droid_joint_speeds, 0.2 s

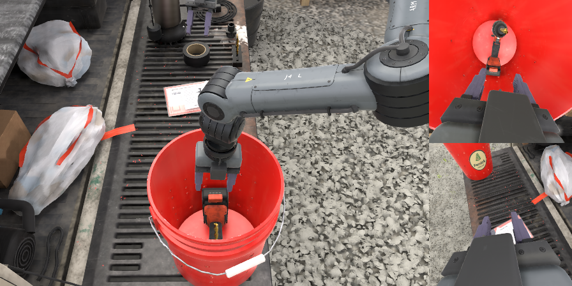R joints 76 55 -111 104 -20 12 53, 467 -130 318, 15 73 -67, 99 -16 4, 47. L joints 97 74 -122 104 -62 -9 -151, 418 461 318, 10 4 -99, 100 0 10, 62. Torso joints 681. Base. Camera 414 937 1069, 0 -62 -78, -100 1 -1

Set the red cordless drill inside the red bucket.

[0.01, 0.00, -0.01, 0.01, 0.00, 0.00, 0.00, 0.50, 0.59, 0.39, 0.10, 0.45, -0.45, 0.00, 0.08, 0.34, -0.002, 0.000, 0.000, 0.00]
